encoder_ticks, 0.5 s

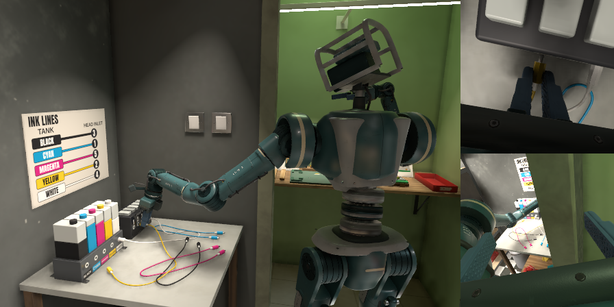R joints 60 36 -5 114 -59 81 -13, 355 -125 564, -2 99 -14, 100 2 0, 110. L joints 9 50 23 63 31 -81 32, 359 713 53, 11 28 -95, 92 -39 -1, 13. Torso joints 491. Base. Camera -905 600 570, 97 -18 -18, -19 -98 1
2727,2455,1996,3343,1382,2972,1901,110,2149,2620,2307,2760,2398,1128,2410,13,491,0,0,2048

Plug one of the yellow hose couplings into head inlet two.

2729,2453,1993,3342,1380,2971,1901,110,2215,2634,2272,2674,2393,1158,2377,0,491,0,0,2048
